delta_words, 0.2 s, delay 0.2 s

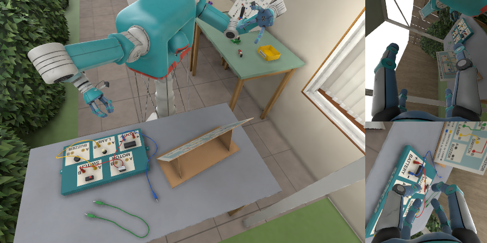R -340 674 546, 55 71 -43, -1 -51 -86, 33, tips 0 -23 123, 23 0 123, 0 23 123, -23 0 123. L 340 390 841, -67 7 -74, -65 42 63, 126, tips 0 73 123, 73 0 123, 0 -73 123, -73 0 123. Base. Camera 880, 2 80 60, 100 -3 0

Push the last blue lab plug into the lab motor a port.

R down 8t500500500i499500500m500500500r500500500 L down 9 tipaway 0 B500500500
